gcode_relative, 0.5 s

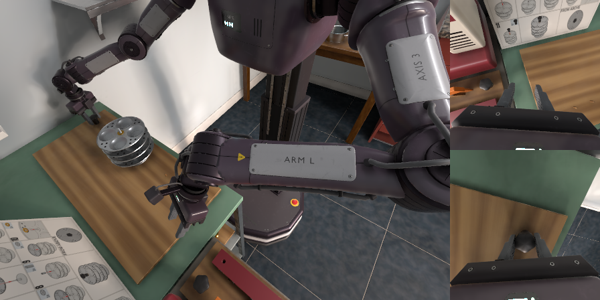R 463 -659 838, 0 0 -100, -91 -42 0, 38. L 513 93 947, 48 -14 -86, -28 -96 0, 42. Base. Camera 537 346 1460, -41 -49 -77, -69 72 -9

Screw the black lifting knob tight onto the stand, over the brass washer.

T1 G91 G1 X-0.8 Y19.9 Z43.7 A-1.5 B-1.0 C2.0 S28.6
